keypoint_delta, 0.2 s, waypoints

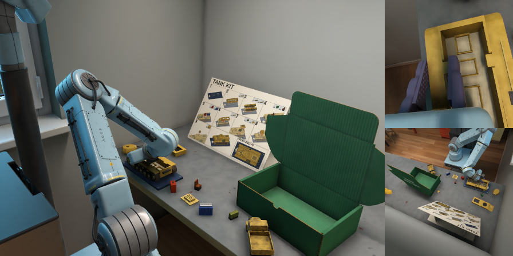R -191 610 1078, -53 63 57, 74 1 68, 26. Camera 663, 1 41 91, 100 -1 0

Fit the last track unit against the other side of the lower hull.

R500501500493500493508500507
